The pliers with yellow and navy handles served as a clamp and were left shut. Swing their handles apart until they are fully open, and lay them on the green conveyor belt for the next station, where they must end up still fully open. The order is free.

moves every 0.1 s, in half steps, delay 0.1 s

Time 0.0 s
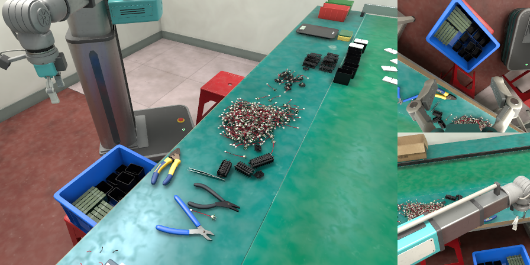C541 R405593399501600500478500598070e409544424

hold
R515500499499496503500
R535500499496488506500
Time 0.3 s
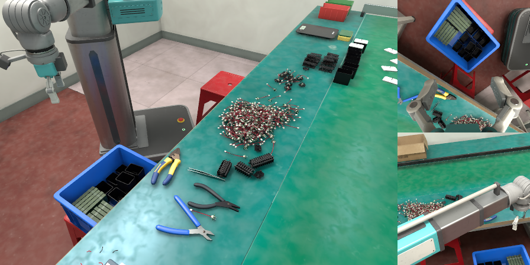C541 R405593399501600500478500598070e409544424

R559498499494478508500
R575498498491472511500
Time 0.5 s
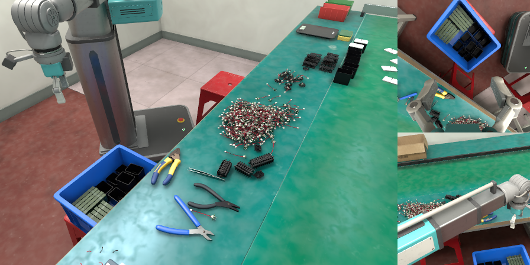C541 R410593399498600498472501596070e413544424

R585498495490470514500
R589496495490468514500
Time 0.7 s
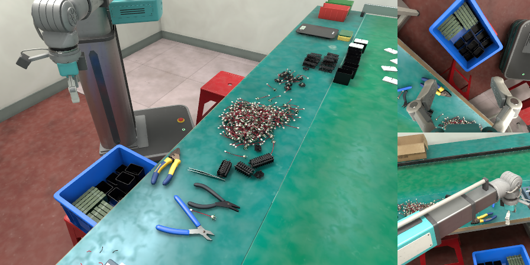C541 R419593399494600494462503592070e422544426

R592496492490468514500
R594494491490468514500
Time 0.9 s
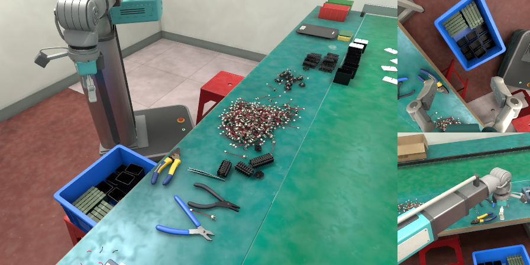C541 R428592398489599490451504587070e432544428

R595494489489466512500
R595494489489466512500
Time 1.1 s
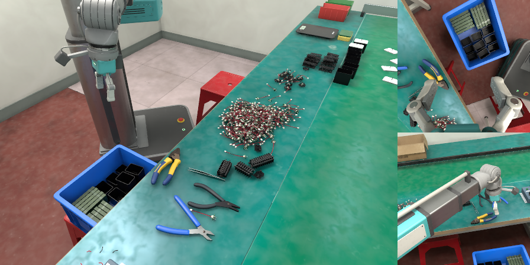C541 R439592397486598484440504580070e442544429

R597492488489466512500
R599492488489466512500
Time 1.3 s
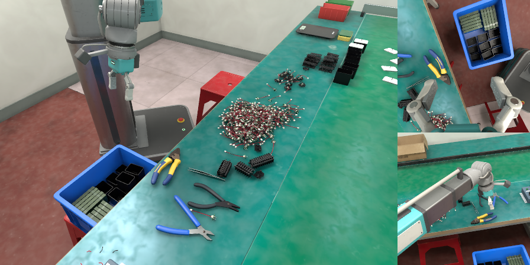C541 R449591396483596479430504572070e452544431

R601490487489468512500
R603490486489468512500
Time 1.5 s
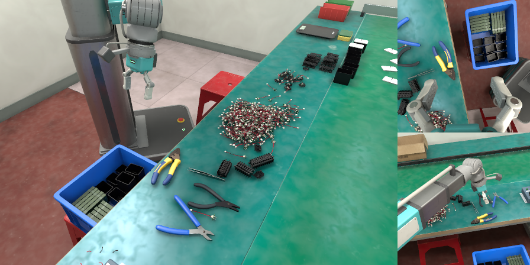C541 R460590394482594472422503562070e462544432

R593490488491470511500
R571492491492478509500
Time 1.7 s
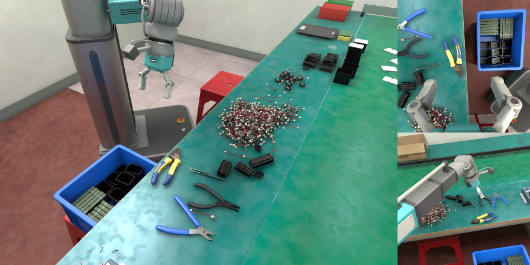C541 R468589393481593468416502555070e472544433

R540494495495486504500
R516498499
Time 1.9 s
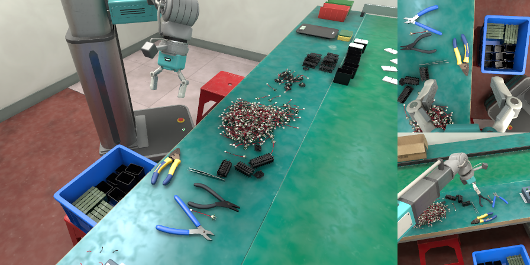C541 R478588392481591463411500546070e479544434

hold
hold
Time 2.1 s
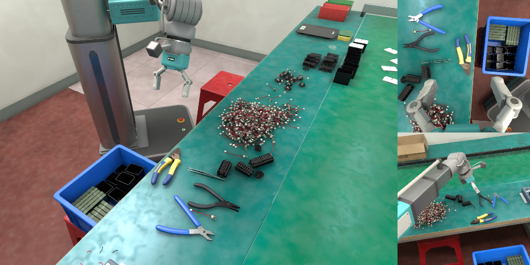C541 R479588392481591462410500544070e481544434

hold
R500506500e500506500
R500518500e500518500
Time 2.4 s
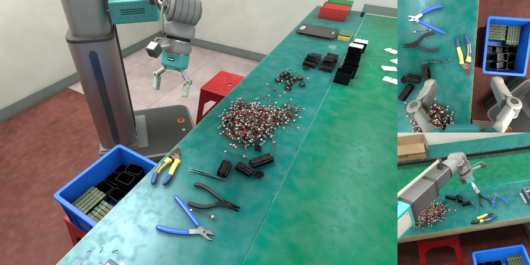C541 R479588392481591462410500544070e481544434

R500530500e500530500
R500540500e500538500
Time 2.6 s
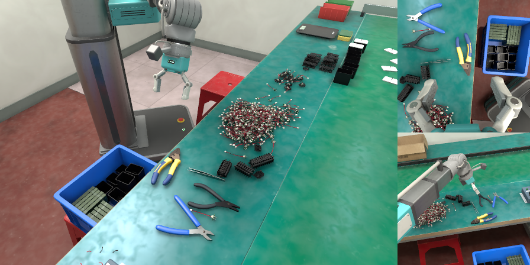C541 R479591392481591462410500544070e481546434

R500548500e499544498
R500558500e498544494
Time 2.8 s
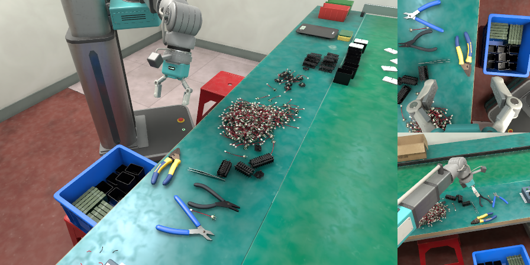C541 R479595392481591462410500544070e481550434

R500556500e499544496
R500556500e499544498
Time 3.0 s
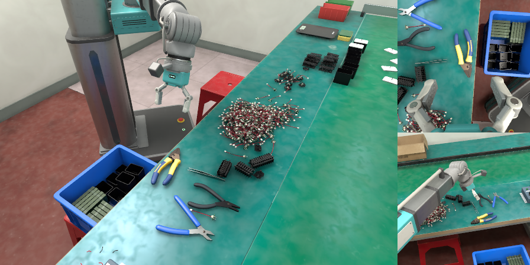C541 R479601392482591464410500544070e480555434

R500554500e500544500
R500556500e500544500
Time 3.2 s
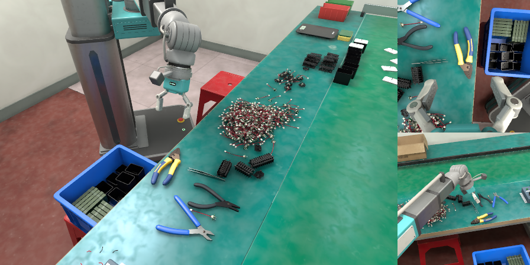C541 R479606392482591464410500544070e480560434

R500554500e500544500
R500554500e500544500
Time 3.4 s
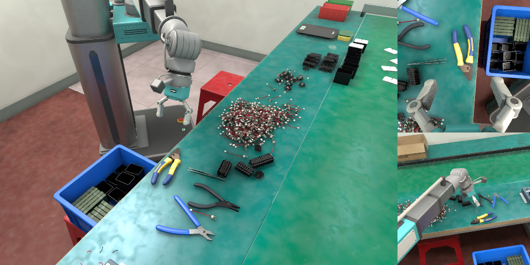C541 R479611392482591464410500544070e480565434

R500554500e500544500
R500556500e500544500
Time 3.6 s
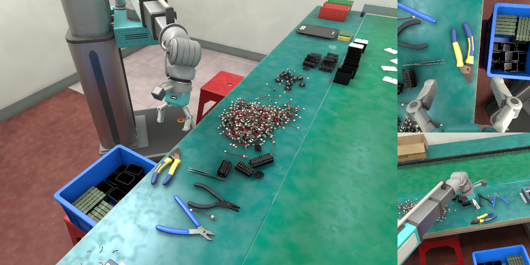C541 R479616392482591464410500544070e480570434

R500554500e500544500
R500554500e501544502
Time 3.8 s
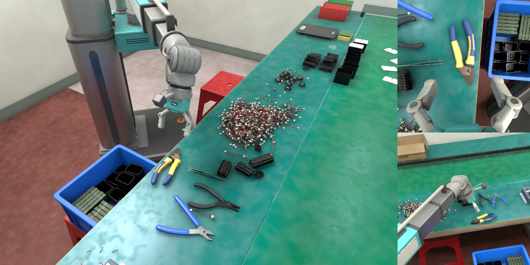C541 R479621392482591464410500544070e480575434

R501554502e500544500
R501554502e500544500
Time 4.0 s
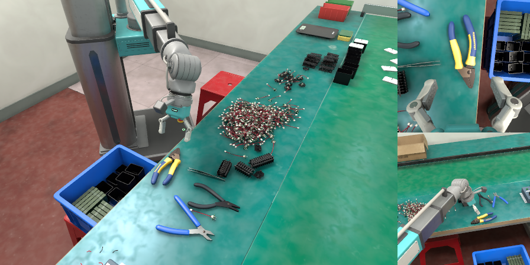C541 R479626392482591464410500544070e480580434

R500548500e501544502
R500540500e501542504
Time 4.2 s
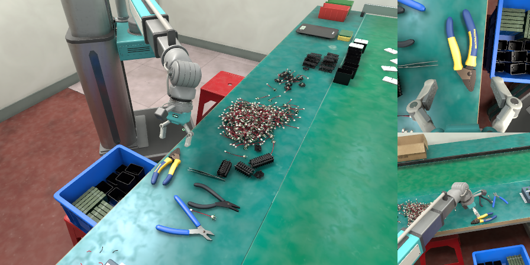C541 R479631392482591463410500544070e480585434

R500526500e501528504
hold
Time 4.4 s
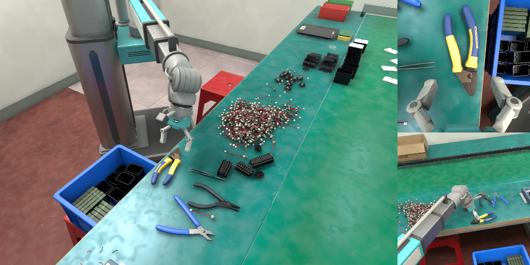C541 R479635392481591462410500544070e481590434

hold
hold
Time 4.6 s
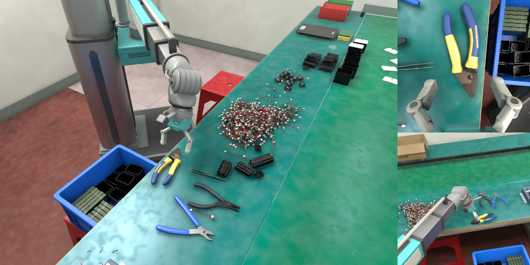C541 R479635392481591462410500544070e481591434

hold
R496500495500502500500
R492500490498504501500
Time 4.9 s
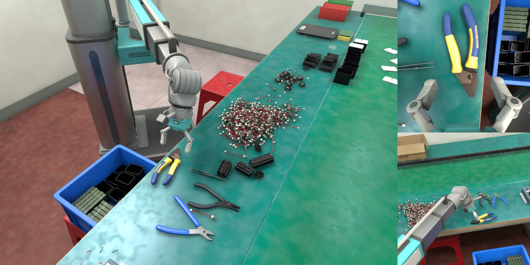C541 R479635392481591462410500544070e481591434

hold
hold
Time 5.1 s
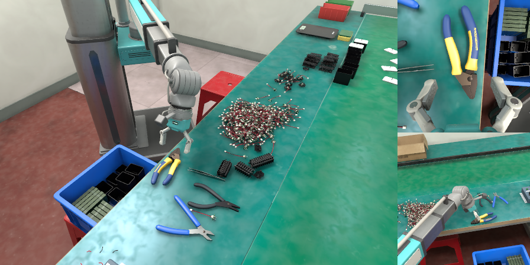C541 R478635391481591462411500546070e480591433

hold
R500504500
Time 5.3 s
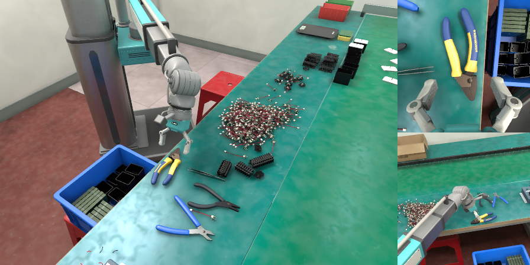C541 R478635391480590462411500546070e480591433

R500518500e499518498
R500534500e499534498
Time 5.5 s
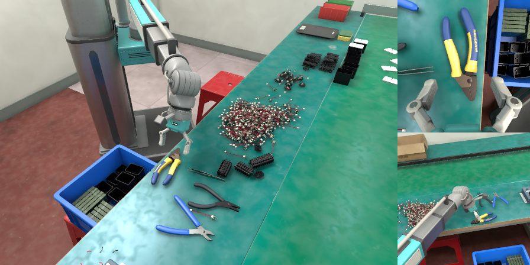C541 R478636391480590462411500546070e480591433

R500542500e499542498
R500538500e501538497
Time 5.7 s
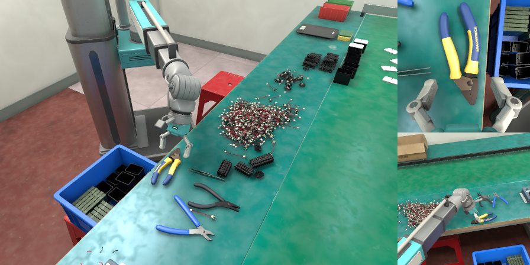C541 R478640391480590462411500546070e480595433

R500524500e501524497
hold
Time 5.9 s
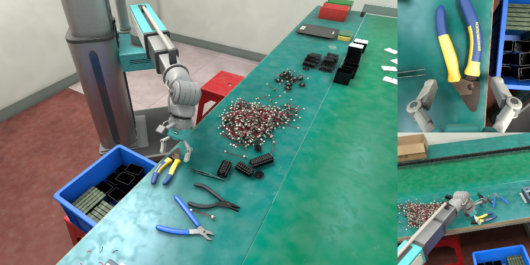C541 R478644391480590462411500546070e480599433

R500500500
hold
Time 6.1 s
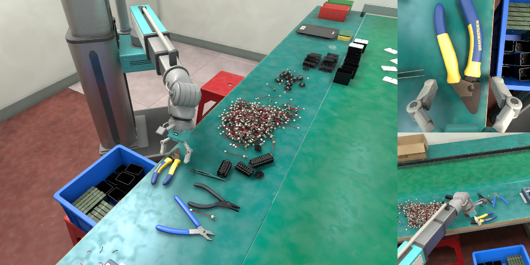C541 R478645391480590462411500546070e480601433

hold
R500500500500500500460
R500500500500500500460
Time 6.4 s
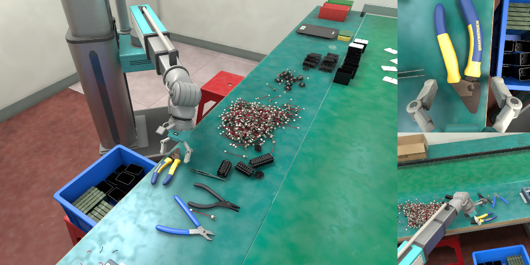C541 R478644391480590462411500546070e480600433

R500500500500500500460
R500500500500500500460
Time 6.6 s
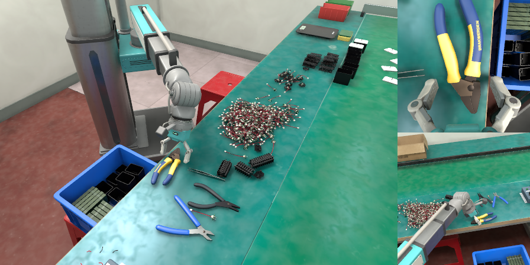C541 R478644391480590462411500546066e480600433

R500500500500500500460
R500500500500500500460
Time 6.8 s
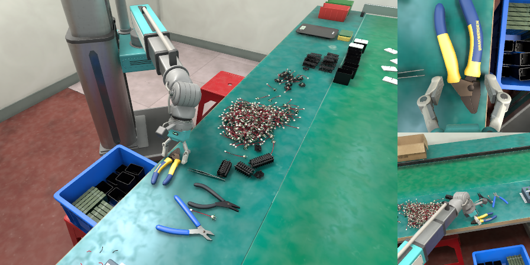C541 R478645391480590462411500546052e480600433

R500500500500500500460
R500500500500500500490
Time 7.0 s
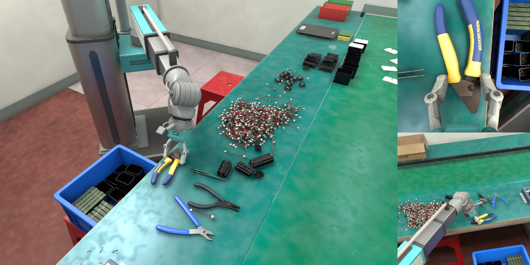C541 R478644391480590462411500546044e480600433

R500500500500500500490
R500500500500500500490
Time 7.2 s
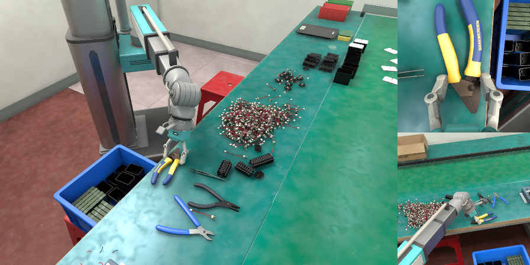C541 R478644391480590462411500546044e480600433

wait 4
R500498500
R500484500e501484497
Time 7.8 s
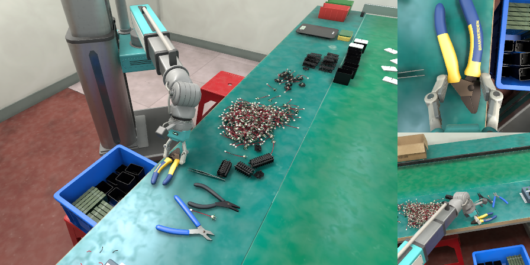C541 R478644391480590462411500546044e480600433

R500466500e501468497
R500452500e502458499
